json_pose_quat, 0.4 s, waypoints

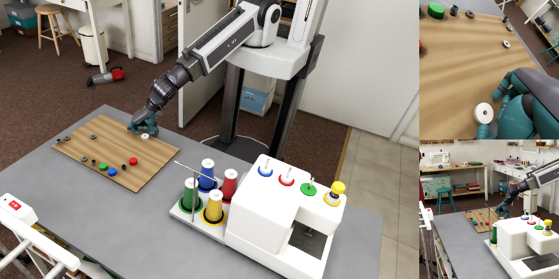R 565 -169 19, -7 12 -99, 52 -84 -13, 23, tips 17 19 106, 17 77 105, 7 36 86, -9 31 78, -18 32 70. Base. Camera 1201 523 798, -65 -39 -65, -56 82 6
{"arm": {"position": [0.565, -0.169, 0.019], "rotation": [0.065, -0.959, -0.275, 0.016], "gripper": 0.023, "thumb": [0.017, 0.019, 0.106], "index": [0.017, 0.077, 0.105], "middle": [0.007, 0.036, 0.086], "ring": [-0.009, 0.031, 0.078], "little": [-0.018, 0.032, 0.070]}, "base": [0.000, 0.000, 0.000]}

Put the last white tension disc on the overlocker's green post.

{"arm": {"position": [0.564, -0.169, 0.006], "gripper": 0.022, "thumb": [0.016, 0.019, 0.106], "ring": [-0.009, 0.031, 0.077], "little": [-0.017, 0.032, 0.070]}}
